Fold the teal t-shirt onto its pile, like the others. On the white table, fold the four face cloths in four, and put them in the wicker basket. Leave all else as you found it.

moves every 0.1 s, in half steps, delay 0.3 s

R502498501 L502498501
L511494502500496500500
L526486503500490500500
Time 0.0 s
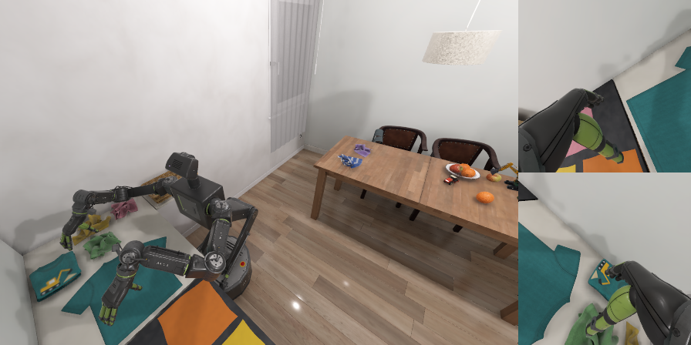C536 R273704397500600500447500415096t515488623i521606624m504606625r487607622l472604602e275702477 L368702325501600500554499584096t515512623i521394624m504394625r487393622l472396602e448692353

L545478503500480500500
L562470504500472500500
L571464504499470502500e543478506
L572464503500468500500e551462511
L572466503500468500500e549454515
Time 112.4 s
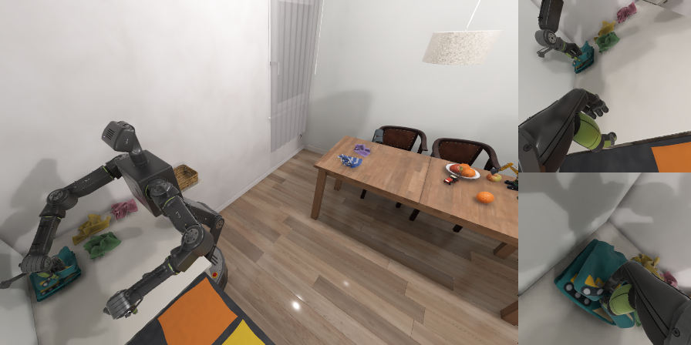C536 R243736366503600498418504557000t510540623i517553625m504555626r488548622l472549609e253660424 L363722327500600500589500455041t515481624i521425626m504425625r487424621l472423609e442649354

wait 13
R503500499502500504500
R506504497504502505500
R507506495505502507500
R507506495505502507500
R507506495505502507500
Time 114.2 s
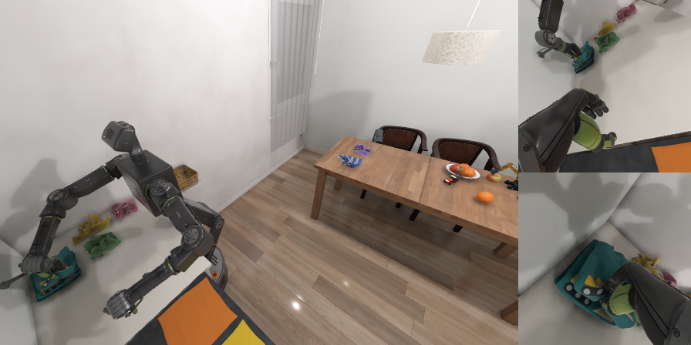C536 R243736366502600499418502557000t510540623i517553625m504555626r488548622l472549609e254660423 L363722328500600500589500455041t515481624i521425626m504425625r487424621l472423609e442649354

R506506497505502507500t508525489
R505504499t507519493i503488495m500494497r500502499l500502500
R507504500t506504499i503498499m500501499r500508500l500507500
R504504500t505494501i502506500m500505500r500511500l500511500e508516498
R505502499t504493502i501507500m500505500r500511500e509518501
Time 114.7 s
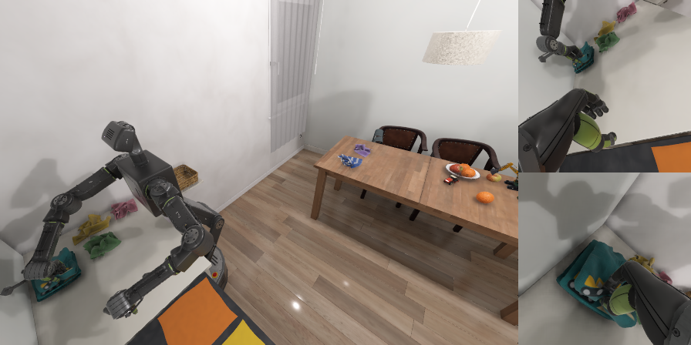C536 R245738364495600504419494559000t510540623i517553625m504555626r488548622l472549609e261663418 L363722327500600500589500455041t515481624i521425626m504425625r487424621l472423609e442649354

R505500499t503488501i501510499m500509500r500509499l500508500e509514496
R505500499t501492501i501509500m500508500r500506500l500507500e510510494
R505498499t500493500i501511500m500507500r500507500l500509500e509510496
R503496499t499496500i501510500m500505500r500506500l500508500e508510498
R503498499t500495500i501510499m500506500r500506500l500507500e510510494
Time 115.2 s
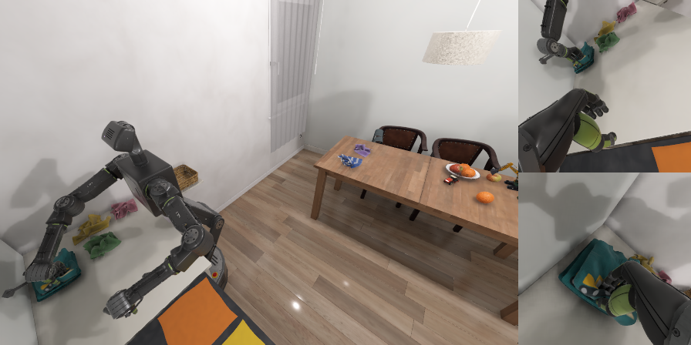C536 R246739363495600504419493559012t515533625i521560625m504561625r488561621l472561609e263666418 L363722327500600500589500455041t515481624i521425626m504425625r487424621l472423609e442649354

R505500499t500495500i500509499m500505500r500506500l500506500e512510495
R505498499t500495500i500508500m500505500r500505500l500505500e512510495
R505496499t500494500i499507500m500505500r500506500l500505500e512508495
R506492497
R508490498t500496500m500503500r500504500l501503500
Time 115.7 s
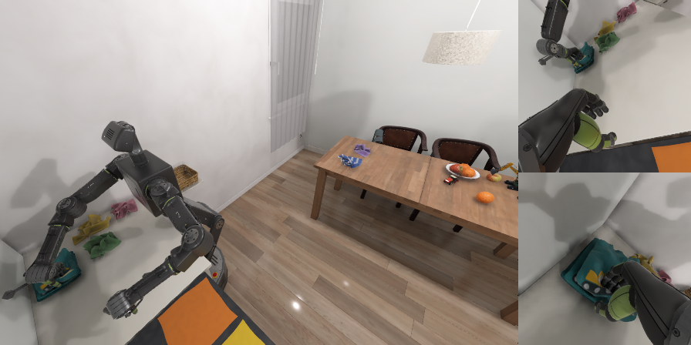C536 R248739361495600504419493559034t515524625i522575624m504570625r488570621l472572609e265668417 L363722327500600500589500455041t515481624i521425626m504425625r487424621l472423609e442649354

R506482497496498495500i500497501r500502500
R505476499493494489500i500495501
R503466499493492492500i500495501l500501500
R502458501496492495500
R497450505498490499500
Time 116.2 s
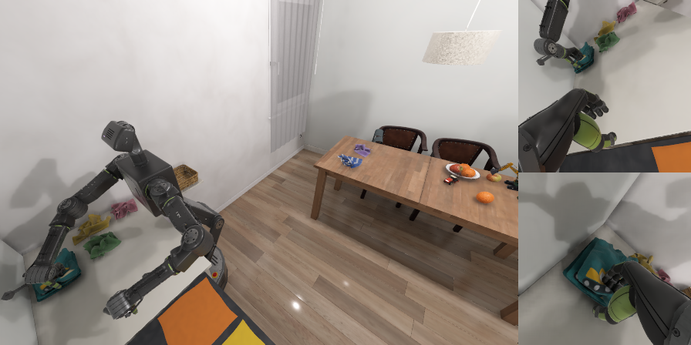C536 R250737360496600503419495558046t515518625i521581624m504576625r488577621l473578609e265668417 L363722327500600500589500455041t515481624i521425626m504425625r487424621l472423609e442649354

R489444512500490500500
R486444517500490500500
R483452518500490500500
R489472512
R497488505
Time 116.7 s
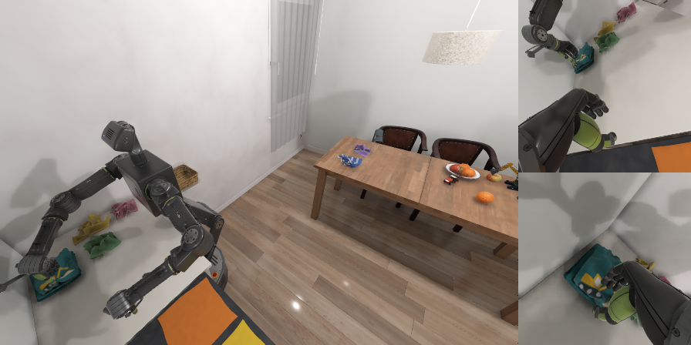C536 R249725360500600500414500551044t515518625i521576625m504576625r488577621l473579609e257662421 L363722327500600500589500455041t515481624i521425626m504425625r487424621l472423609e442649354

hold
hold
hold
hold
hold
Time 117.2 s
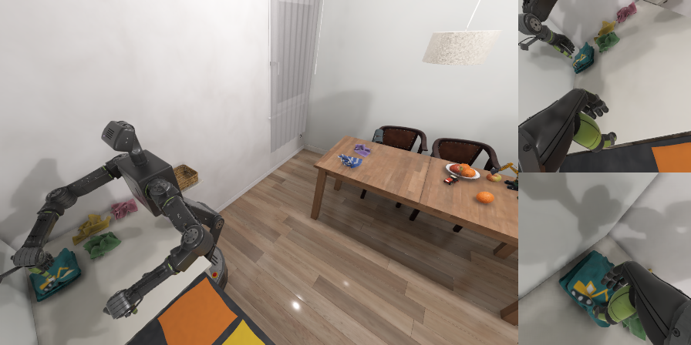C536 R247719362500600500412500548044t515518625i521576625m504576625r488577621l473579609e252658424 L363722327500600500589500455041t515481624i521425626m504425625r487424621l472423609e442649354

hold
Lt504498500i500496500m500499500
Lt529483498i501478499m500488502r500495501l500499500
Lt549462485i503457491m500466501r499480501l498492499
Lt548443468i505442475m500442491r498459495l494479494
Lt520436456m501441479r496447483l490466485
Lt490447462i502478484m501458477r497458481l491465480
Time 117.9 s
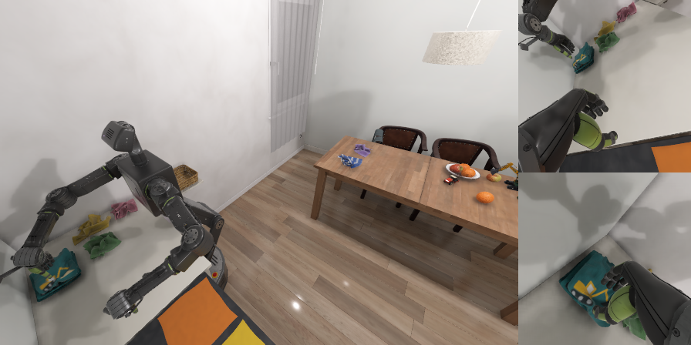C536 R247719362500600500412500548044t515518625i521576625m504576625r488577621l473579609e252658424 L363722327500600500589500455042t523478625i521419626m504422626r487423622l472423609e442649354

Lt489472478i501491491r498477486l495478485
Lt489488491i501494494m500491492r499489491l498491492
Lt495496497i501496496r499493493l499497497
R496494507 L492498507r500494494l499497496
R490484517500498500500e485484510 L477500512501500503500t498499500
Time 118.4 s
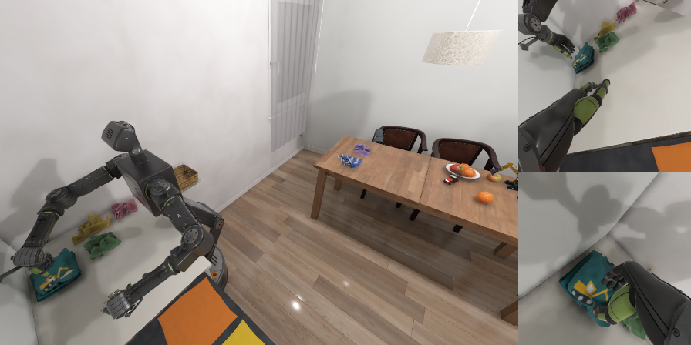C536 R247719362500600500412500548044t515518625i521576625m504576625r488577621l473579609e252658424 L363722327500600500589500455029t560400576i526361601m505350606r483363605l461381591e442649354

R481470528500494500500 L457502519503502506500
R473458538500492500500e461462535 L441502526505502507500
R468450544500492500500e460444537 L430502529504502509500
R467448545500492500500e464432539 L427504530506502510500e480510483
R470450547501492498500e469430542 L429506531506502510500e457508470
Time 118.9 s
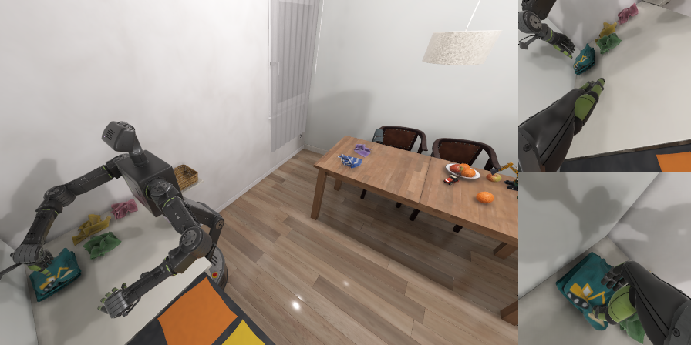C536 R245716365499600500411500546044t515517625i521576625m504576625r488577621l473579609e249656427 L358723329498600501589503454029t556396574i527357597m505347602r483355597l461379588e440650352

R471448546501492498500e473438542 L428504528506504510500
R469452545501492498500e478440545 L428504528506504510500
R468448544500492500500e479448548 L429504531506502510500
R469452549500492500500e476466553 L429504531504502509500
R470456552500490500500e475476559 L427504530504502509500
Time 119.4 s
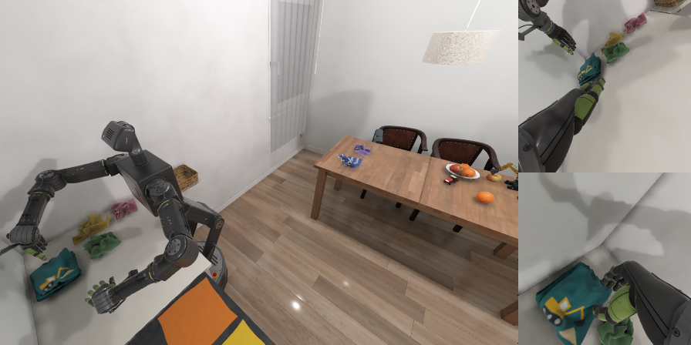C536 R237703377500600500408500539044t515517625i521576625m504576625r488577621l473579609e239639439 L339724337489599506587512452029t556396574i527357597m505347602r483355597l461380589e429651344

R469460554500488500500e477476563 L427506530506502510500
R468462555500486500500 L427506530505502512500
R470460556500484500500 L429504531505502512500
R470462556500486500500 L430504529506502510500
R474466549500488500500 L430504529506502510500
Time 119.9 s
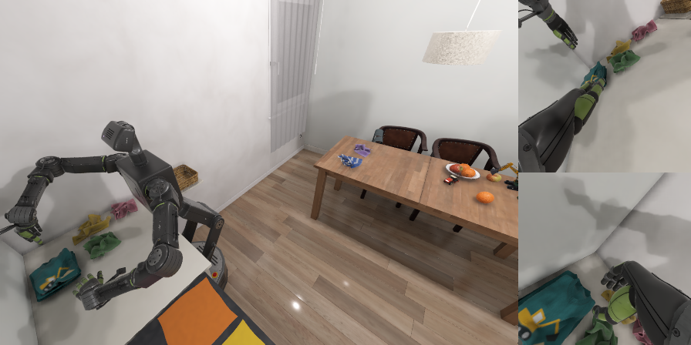C536 R228692389500600500405500530044t515517625i521576625m504576625r488577621l473579609e232629454 L319726345481597512585522452029t556396574i527357597m505347602r483355597l461380589e415656338

R481474537500490500500 L430506529504502509500
R489482523500494500500 L428506528504502509500e438526496
L428506528506502510500e440528500
R501498503 L430506529506502510500e440532504
L430504529505502512500e442534508
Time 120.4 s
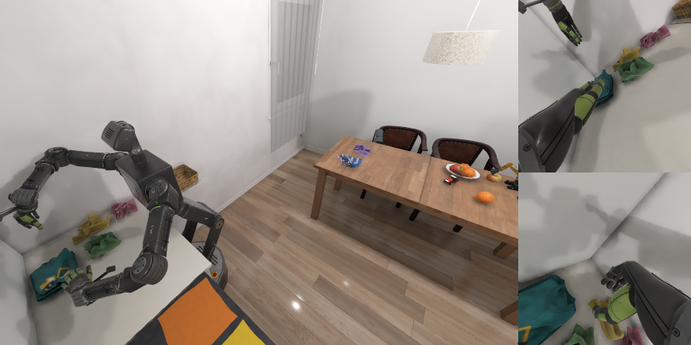C536 R221683402500600499402500518044t515517625i521576625m504576625r488577621l473579609e228626472 L300728352473595518581532451029t556396574i527357597m505347602r483355597l461380589e401663336

L430504529505502512500
L430506529506502510500
L430506529504502509500e442548524
L430506529504502509500e440546528
L432506530504502509500e437536528
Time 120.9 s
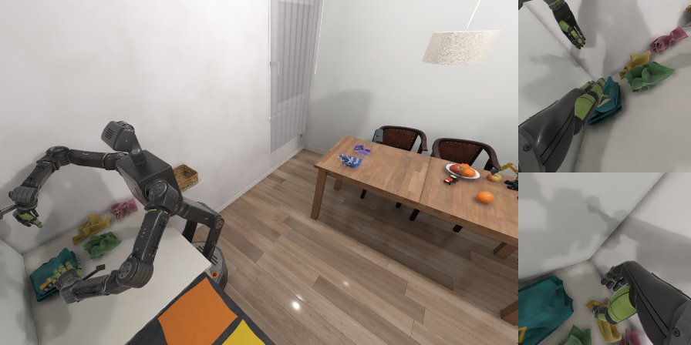C536 R220682403500600500402500518044t515517625i521576625m504576625r488577621l473579609e228626474 L279729360464590523576543452029t556396574i527357597m505347602r483355597l461380589e385672337

L433508535504502509500e436528530
L437510540
L441512547
L441512549
L443512550
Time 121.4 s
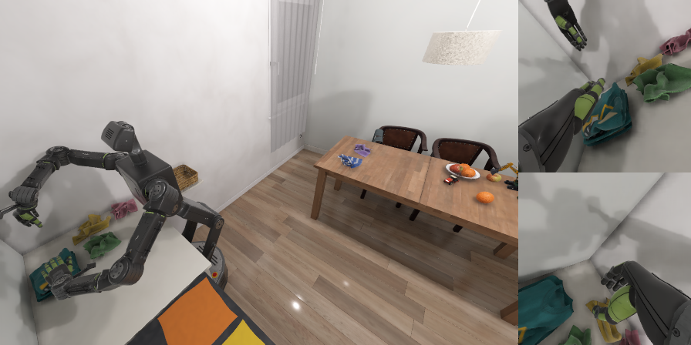C536 R220682403500600500402500518044t515517625i521576625m504576625r488577621l473579609e228626474 L260732368458586528572551452029t556396574i527357597m505347602r483355597l461380589e368682344

L450510543
L462508533
L478512522e470506524
L492522509e482510519
L502530501
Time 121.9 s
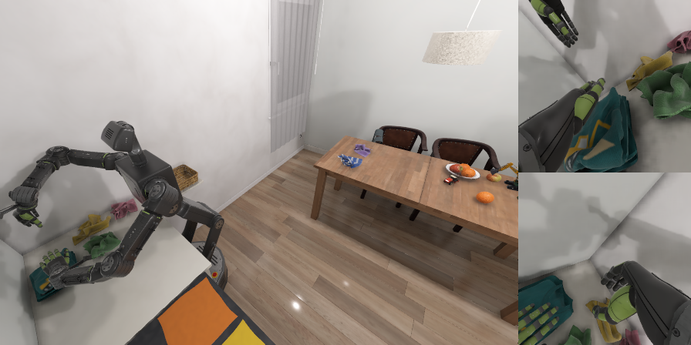C536 R220682403500600500402500518044t515517625i521576625m504576625r488577621l473579609e228626474 L244736381458586529571551452029t556396574i527357597m505347602r483355597l461380589e353686354

L504536500
L504536500
L503536502
L503532499
L503528499
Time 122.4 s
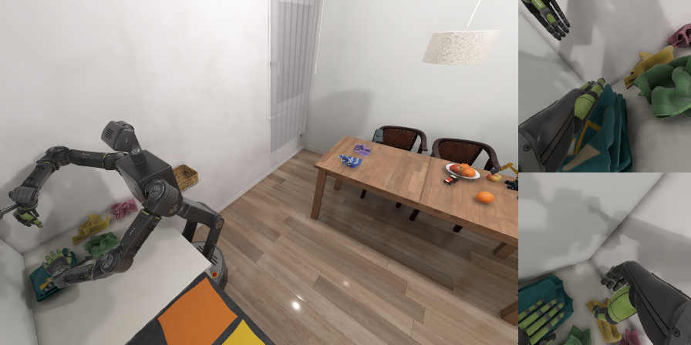C536 R220682403500600500402500518044t515517625i521576625m504576625r488577621l473579609e228626474 L241742384457586528571551452029t556396574i527357597m505347602r483355597l461380589e348689359

L503524499
L504520500
L503514502
Ll499497496
Ll499497495
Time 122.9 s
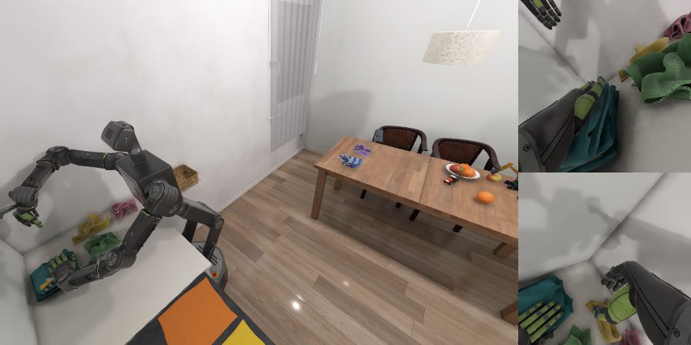C536 R220682403500600499402500518044t515517625i521576625m504576625r488577621l473579609e228626474 L241751384457586529571551452029t556396574i527357597m505347602r483355597l461380588e346694366

Ll499497495
Ll499497495
Ll499497494
Ll499497494
R505496499 Lt500500501l499497494
Ll499497493
Li499500500l499496492
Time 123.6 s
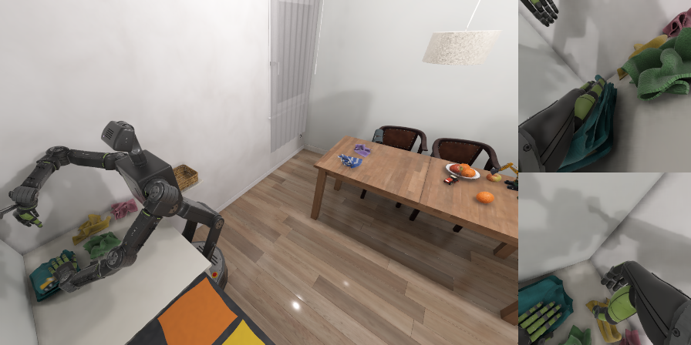C536 R220682403500600500402500518044t515517625i521576625m504576625r488577621l473579609e228626474 L241753384457586528571552452029t556396574i527356597m504346602r483355597l460377585e345695367

Lt501500500l499497493
Lt501500500l500501501
Ll501503506
Lt498499500
Lt499499500i501501501r499500500
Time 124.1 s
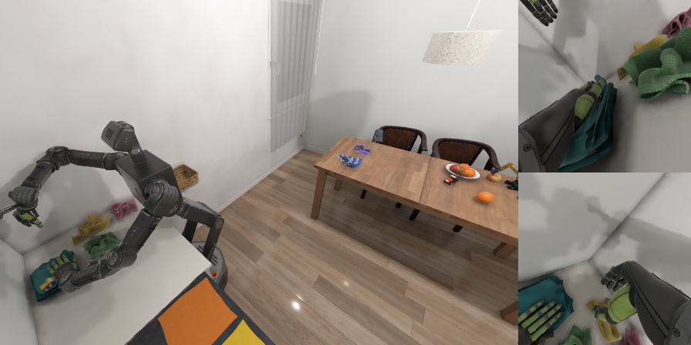C536 R220682403500600500402500518044t515517625i521576625m504576625r488577621l473579609e228626473 L241753384457586528571551452030t557397575i526356596m504346602r483355597l459372576e345695367

Ll500502503
Lt501500500
Lt500500499l500502502
Lt499500500
Lt499500500l500501501
hold
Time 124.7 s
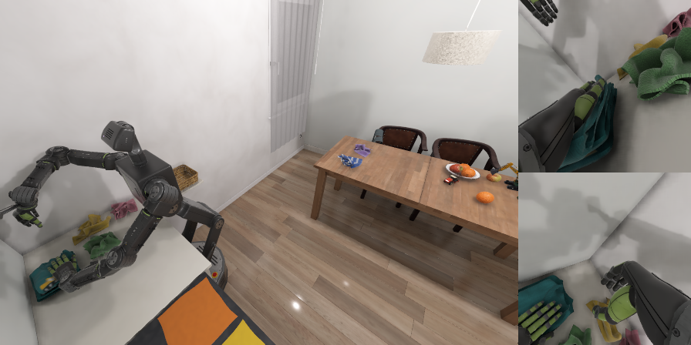C536 R220682403500600500402500518044t515517625i521576625m504576625r488577621l473579609e228626473 L241753384457586528571551452029t556396574i527357597m504346602r482355597l460376584e345695367

Lt498499500
Lt500499500l501500501
Lt501500500
L503502499
L503508499t501501500
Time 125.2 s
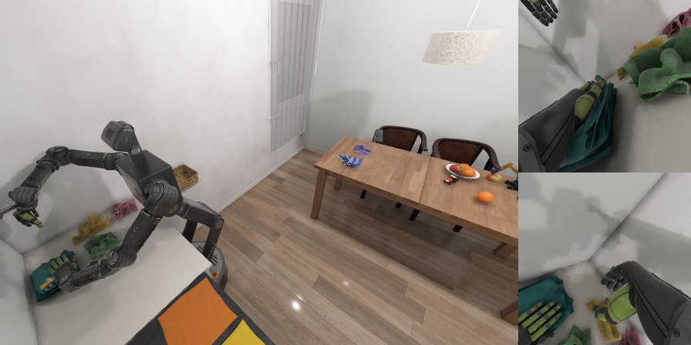C536 R220682403500600500402500518044t515517625i521576625m504576625r488577621l473579609e228626473 L241753384457586528571551452029t555396574i527357597m504346602r482355597l460377585e345695367

L503512502t501501500
L504514500t499500500l500501500
Lr501501501
L504508500m500501500l500501499
hold
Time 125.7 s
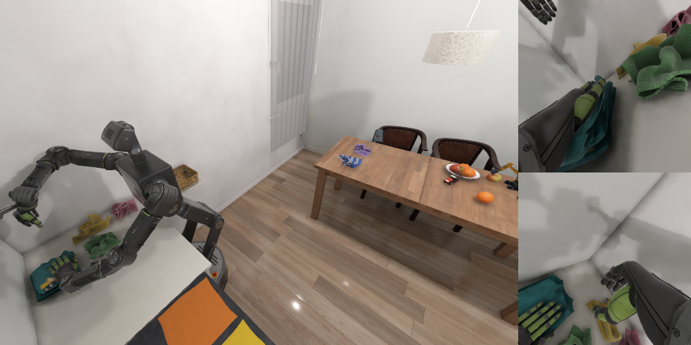C536 R220682403500600499402500518044t515517625i521576625m504576625r488577621l473579609e228626473 L241755384457586528571552452030t556397574i527357597m504346602r482355597l461377585e344696369

hold
Ll499500501
Lm500501501
Ll499501503
Lm500501502r500501501l500502503
hold
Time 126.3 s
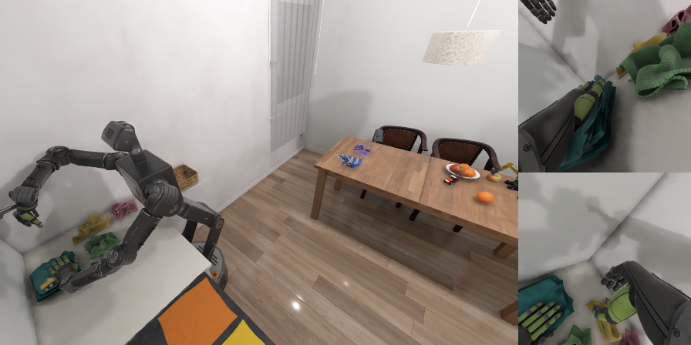C536 R220682403500600499402500518044t515517625i521576625m504576625r488577621l473579609e228626473 L241755384457586528571552452029t555396574i527356596m504346601r483355597l460377583e344696369

hold
L505508499499500497500i499501501
L507508500497500494500t501500500
L508508498494500490500
L509510496494500490500i500501501
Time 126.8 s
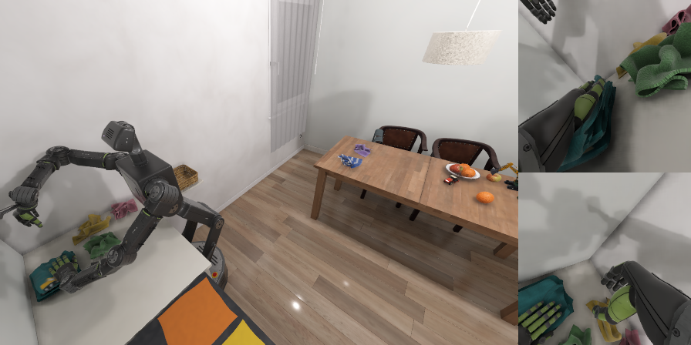C536 R220682403500600500402500518044t515517625i521576625m504576625r488577621l473579609e228626473 L241755384457586528571552452029t555396574i527356596m504346602r483355597l460377585e344696369

L509510496494500490500
L509510496494500490500t499500500i500502503m500502502
L509512496l501503503
L508512498497500494500m500503504r500502503
Li501504505r500503504
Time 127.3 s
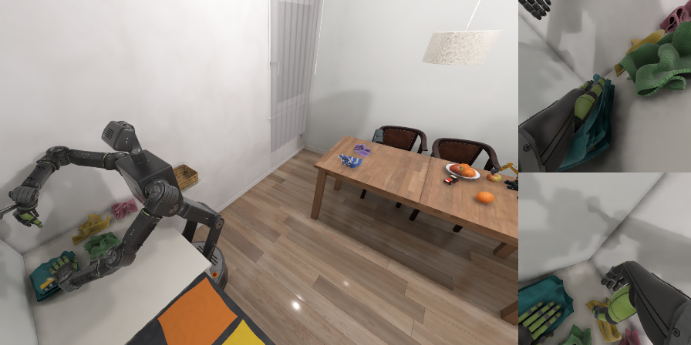C536 R220682403500600499402500518044t515517625i521576625m504576625r488577621l473579609e228626473 L241755383461589525574546451031t556396574i526355595m504346601r482354596l460376584e344694367

Lt500500501m500504505
Li501505506
Lm501505505r500504504
Li500505505
Lt501500500r500504504l500503504
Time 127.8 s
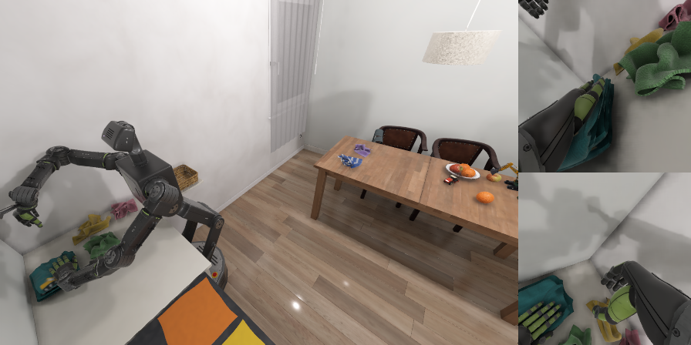C536 R220682403500600499402500518044t515517625i521576625m504576625r488577621l473579609e228626473 L242755383462589524574545450031t556396574i527355595m504345600r482354596l460377584e344693366

Li501505505
L508512498t501500500r500503504
L508506498i501505506
L508496498e496484486
L508484498498500492500t501500499m500504504
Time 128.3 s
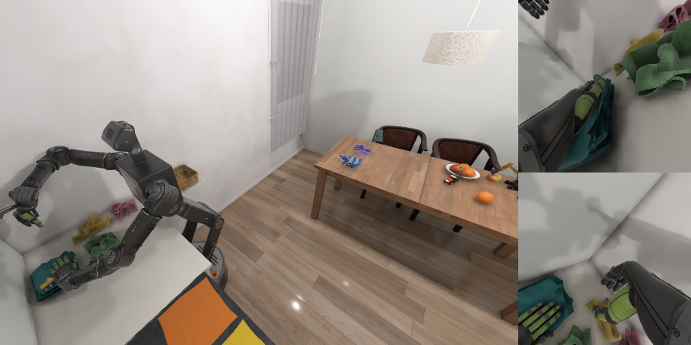C536 R220682403500600499402500518044t515517625i521576625m504576625r488577621l473579609e228626473 L242755383462589524574545450030t557397575i527356596m504346601r482355597l460377585e344693366

L509470492496498491500t499499500
L512454484495492493500m500502502l500501501
L517442475495484493500i500501501m500500501r500500499l500500499
L524438467496480491500i499498497m500497498r500498497l500498498
L529440461496478491500i499496496m500497497l500498497
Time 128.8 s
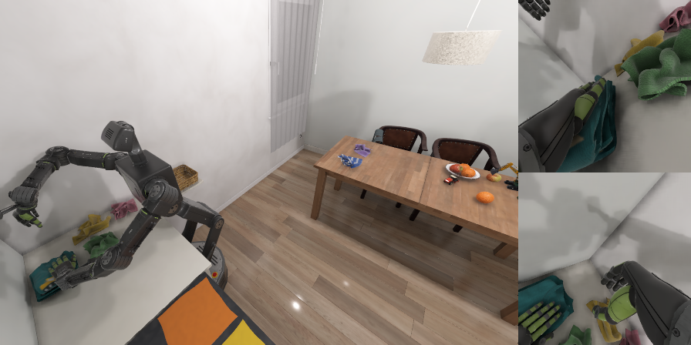C536 R220682403500600500402500518044t515517625i521576625m504576625r488577621l473579609e228626473 L243752382465591523576541450027t557397574i527359600m505350605r482357600l460379588e346689361

R503498502 L530448460498476492500m500498497r500498498l500498498
L530462464498478492500i500498498
L519480479i500499499
L508492493i500499498
L503498502i500500499
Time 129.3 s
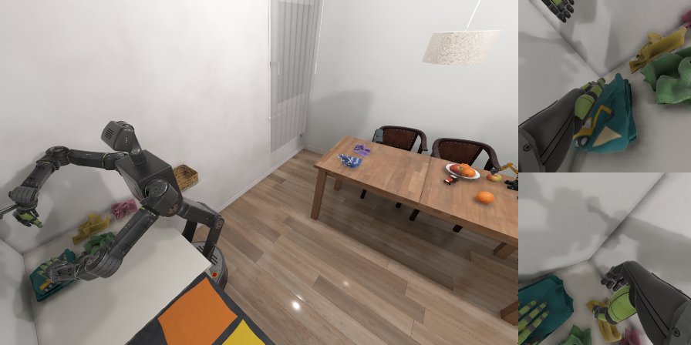C536 R220682403500600500402500518044t515517625i521576625m504576625r488577621l473579609e228626474 L249738373469594512587533463029t556396574i527357597m505347603r482356598l460378586e352669346

Li500499499
Li500499498
Li500498497
L503496502
L504496500i500501500
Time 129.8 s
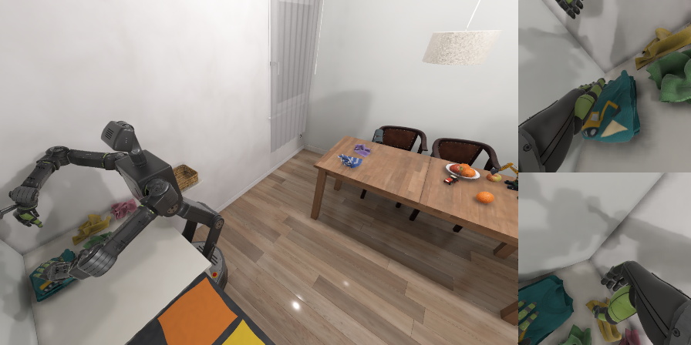C536 R220682403500600500402500518044t515517625i521576625m504576625r488577621l473579609e228626474 L251735369471595510589531467028t556396574i527358599m505347602r482355597l460377585e352662344

Li500501501
hold
hold
L487504502501496505500
L469514501502496508500e482542519
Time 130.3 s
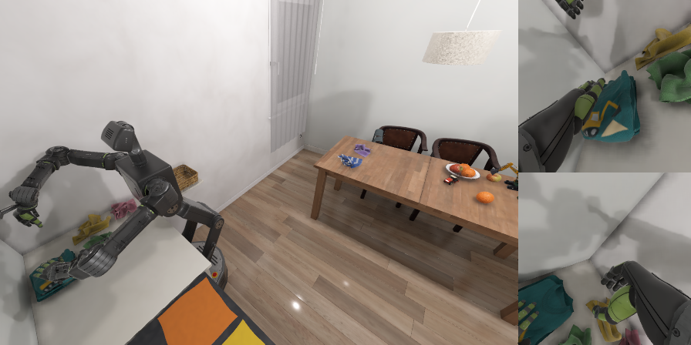C536 R220682403500600500402500518044t515517625i521576625m504576625r488577621l473579609e228626474 L251735369471595510589531467029t556396574i527357597m505347602r482355597l460377585e352662344

L454528499502498508500e477570535
L446538497502498508500e473590551
L451546497502498508500e470592564
L458546497501500510500e466580570
L476544498502500508500
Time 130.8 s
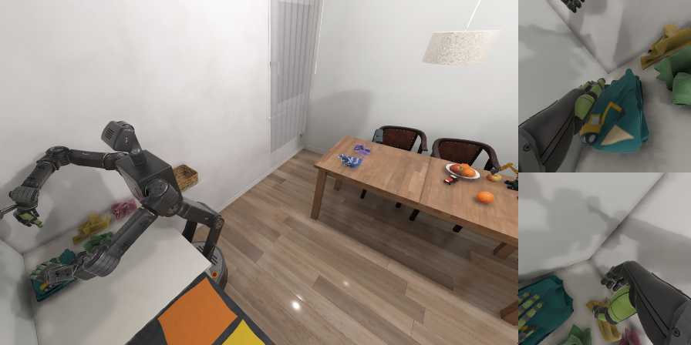C536 R220682403500600500402500518044t515517625i521576625m504576625r488577621l473579609e228626474 L243739369466593512588536469029t556396574i527357597m505347602r482355597l460377585e350670348

L490540501501500505500
L498530499
L502524501
L503520499
L503516499
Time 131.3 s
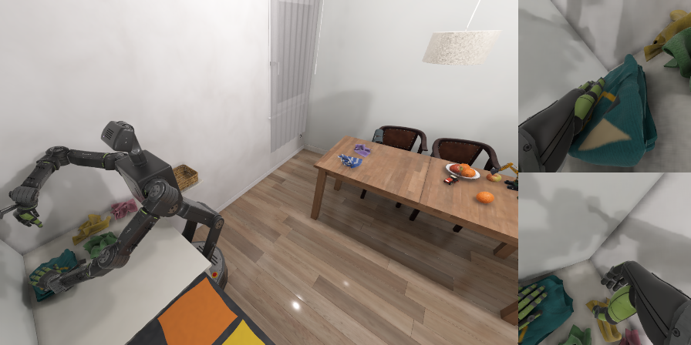C536 R220682403500600500402500518044t515517625i521576625m504576625r488577621l473579609e228626474 L234751369461591514586542470029t556396574i527357597m505347602r482355597l460377585e342688363

L504512500
L504512500
hold
Lt499501502
Lt499502503
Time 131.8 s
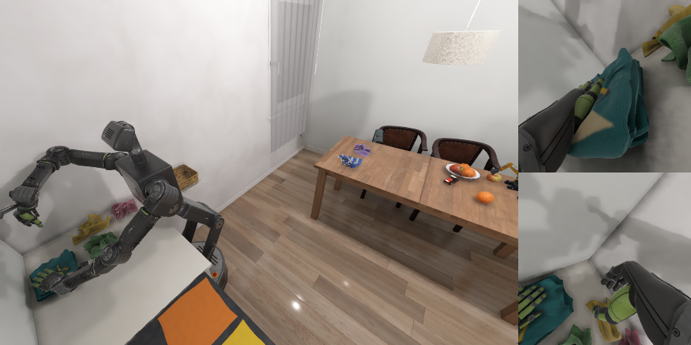C536 R221682403500600499402500518044t515517625i521576625m504576625r488577621l473579609e228626474 L234755369459590514585543471028t556395573i527356596m505347602r482355597l460377585e340691369

hold
hold
Lt501502503m499500501
Li500501502
Lt501502504
Lm500501500
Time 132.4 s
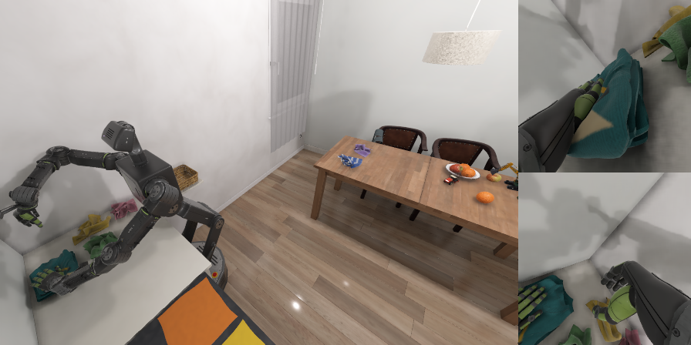C536 R220682403500600500402500518044t515517625i521576625m504576625r488577621l473579609e228626473 L234755369459590515585543471029t555396573i527356596m505347601r482355597l460377585e339692369

Lm500499499
Lm500500499
Lm500501501
Lt501502503m500501501
Li501502501
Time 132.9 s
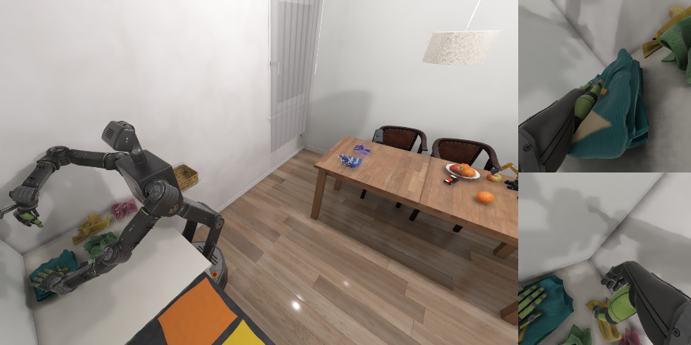C536 R221682403500600499402500518044t515517625i521576625m504576625r488577621l473579609e228626473 L234755369459590515585543471030t556396574i527356597m504346602r482355597l460377585e340692369

hold
Lt500502503
hold
Lt499502503
hold
hold
